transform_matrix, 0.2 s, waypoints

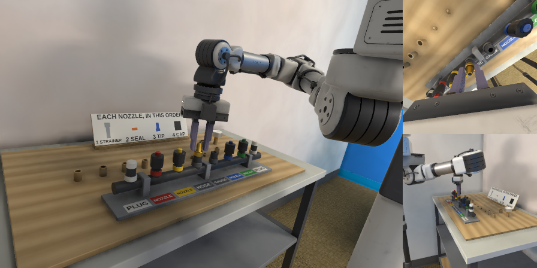R 518 131 117, 0 0 -100, -42 -91 0, 22. Base. Camera 76 496 312, 74 -61 -28, -60 -79 14
matrix: 0.908 -0.419 0.002 0.518 -0.419 -0.908 0.002 0.131 0.001 -0.003 -1.000 0.117; gripper: 0.022
base: 0.000 0.000 0.000

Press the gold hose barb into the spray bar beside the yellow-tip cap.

matrix: 0.903 -0.430 0.002 0.518 -0.430 -0.903 0.001 0.131 0.001 -0.002 -1.000 0.119
